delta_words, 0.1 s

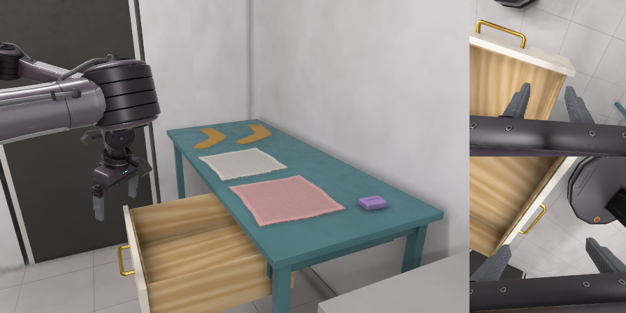R -316 411 787, -19 97 14, -41 5 -91, 110. L -396 445 1054, 3 100 -4, -58 5 82, 50. Base. Camera 1383, -1 35 94, 100 3 0

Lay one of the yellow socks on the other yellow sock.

R right 13 down 12 near 7 tipnear 2 ccw 2 tipright 6 L right 0
